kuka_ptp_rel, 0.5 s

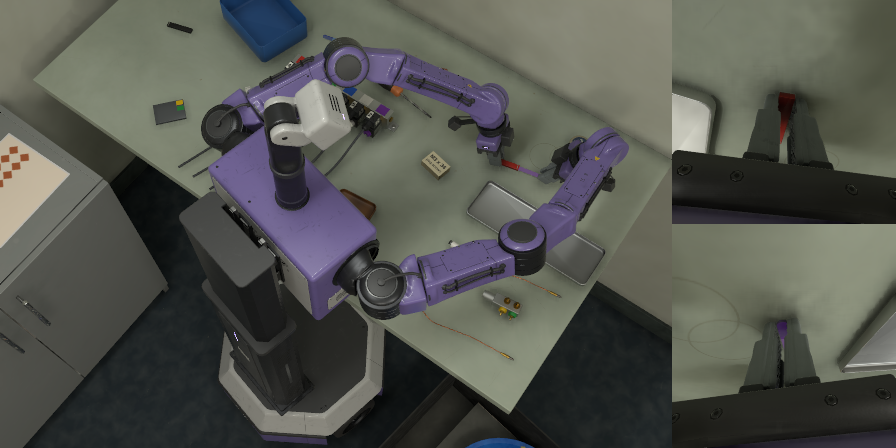R joints 96 30 67 46 101 104 43, 624 -234 17, -19 40 -90, -91 -42 0, 9. L joints 113 -12 47 58 -21 -62 0, 572 -120 16, 11 -24 -97, 91 42 0, 14. Torso joints 683. Base. Camera -335 -621 1714, 26 33 -90, 75 -66 -2

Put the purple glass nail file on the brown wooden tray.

R: PTP_REL {A1 6.23, A2 8.31, A3 -1.28, A4 11.96, A5 -1.90, A6 2.52, A7 -1.14}
R: GRIP(7.0)
L: PTP_REL {A1 0.09, A2 -0.04, A3 -0.01, A4 0.10, A5 -0.02, A6 0.05, A7 0.08}
L: GRIP(9.3)
